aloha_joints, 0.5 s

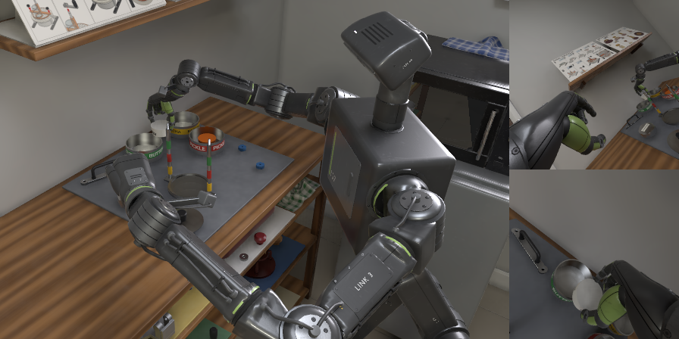R joints 24 64 -2 83 41 -78 34, 483 -610 129, 1 0 -100, 75 -66 1, 39, tips 14 11 124, 14 84 125, 6 45 62, -10 42 56, -22 42 51. L joints 78 40 -62 90 128 -39 -45, 541 10 343, 18 -68 -71, -19 68 -71, 23, tips 15 -20 125, 15 -74 125, 6 -43 74, -9 -40 66, -21 -39 60. Torso joints 442. Base. Camera 478 849 933, -17 -81 -56, -98 18 5
[1.356, 0.690, -1.090, 1.568, 2.240, -0.683, -0.793, 0.24, 0.015, -0.020, 0.125, 0.015, -0.074, 0.125, 0.006, -0.043, 0.074, -0.009, -0.040, 0.066, -0.021, -0.039, 0.060, 0.411, 1.115, -0.029, 1.447, 0.715, -1.353, 0.591, 0.40, 0.014, 0.011, 0.124, 0.014, 0.084, 0.125, 0.006, 0.045, 0.062, -0.010, 0.042, 0.056, -0.022, 0.042, 0.051, 0.442, 0.000, 0.000, 0.000]

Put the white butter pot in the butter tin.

[1.356, 0.692, -1.091, 1.575, 2.239, -0.679, -0.791, 0.24, 0.015, -0.020, 0.125, 0.015, -0.073, 0.125, 0.006, -0.044, 0.073, -0.009, -0.040, 0.066, -0.021, -0.039, 0.060, 0.731, 0.916, -0.225, 1.164, 0.439, -1.357, 0.708, 0.24, 0.016, 0.026, 0.123, 0.016, 0.068, 0.124, 0.006, 0.045, 0.062, -0.011, 0.042, 0.056, -0.022, 0.042, 0.050, 0.442, 0.000, 0.000, 0.001]
